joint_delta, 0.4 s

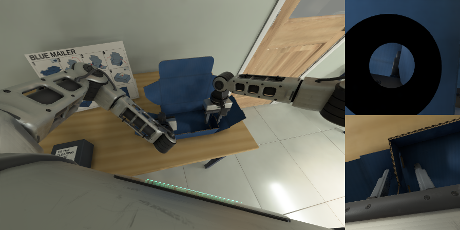R joints 78 22 -106 77 90 -77 36, 440 -116 47, -20 -8 -98, -35 94 0, 50. L joints 69 19 -127 112 8 -105 138, 412 134 62, 81 31 -49, -36 93 -1, 2. Torso joints 455. Base. Head 12 56. Camera 109 15 536, 55 11 -83, 21 -98 0

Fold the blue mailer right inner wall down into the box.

R586666549719447569559500 L490494491485496516501498 T502 B500500500
